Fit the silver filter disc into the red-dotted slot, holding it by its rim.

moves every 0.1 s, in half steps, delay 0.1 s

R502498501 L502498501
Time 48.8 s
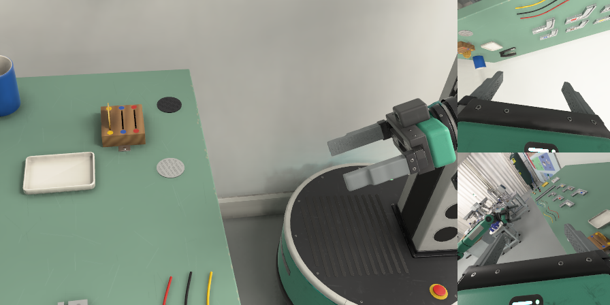C543 R496596502511520403409542499110e574620576 L545627384409539486497460408110e680606431

L491504513
L476512527501502498494
L458524544505502495500
L443534557508502492495
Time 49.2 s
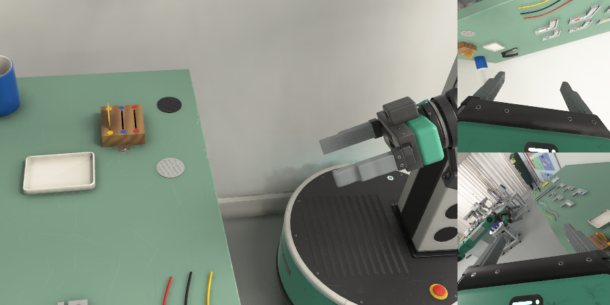C543 R496596502511520403409542499110e574620576 L542629388409540487496461408104e677608433

L435540565508502490500
R501498504 L431542568507502488495
L431544568507504488500
L433546568509504489495e424530539
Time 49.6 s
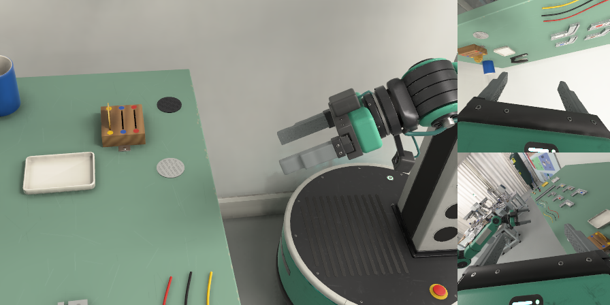C543 R496596502511520403409542499110e574620576 L527639402413548490492466406094e662618444

L435546567509502489500e427524536
L435548565509502487493e423522537
L435550565510504485500
L435552565510504485493
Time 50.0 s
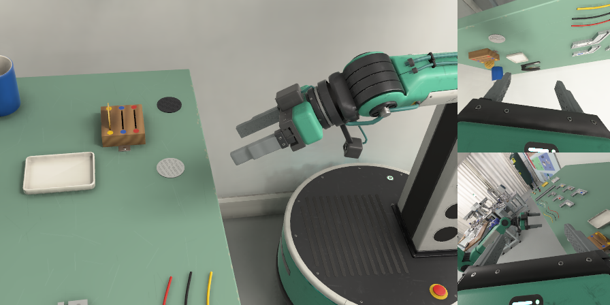C543 R496596502511520403409542499110e574620576 L512650416417556496487474404082e646624452

L436556563510504485500
L438560560512504484497
L441562557514506484500
L445568556516506481500e421500501
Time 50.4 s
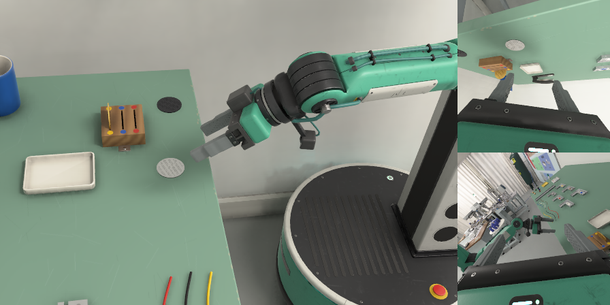C543 R496596502511520403409542499110e574620576 L498663429424565504482484403072e629626459

L452568546515506479500e426496493
L460566536515506479500e428494488
L471558524512504484500e443494488
L483546513e462496492
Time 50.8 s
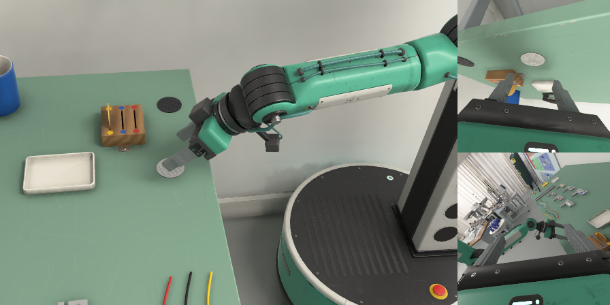C543 R496596502511520403409542499110e574620576 L488678439435574515476498403072e614626459

L491528506501500498500
R504498501
hold
hold
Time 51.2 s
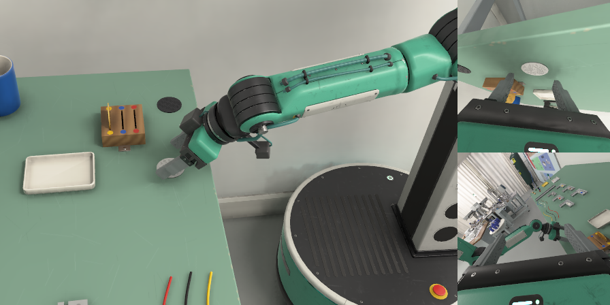C543 R496596502511520403409542499110e574620576 L486683440436576516476500403072e609625458

hold
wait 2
L504496501
hold
hold
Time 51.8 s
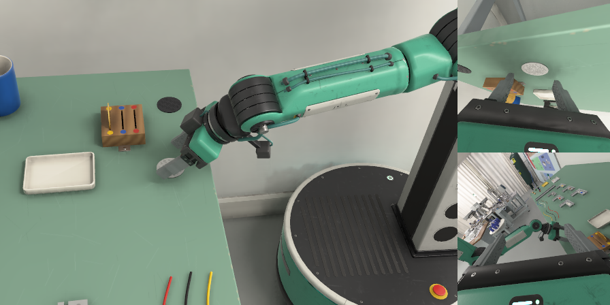C543 R496596502511520403409542499110e574620576 L487683440436576516476500403072e609625458

L500498500
hold
L500500500500500500496
L500504500
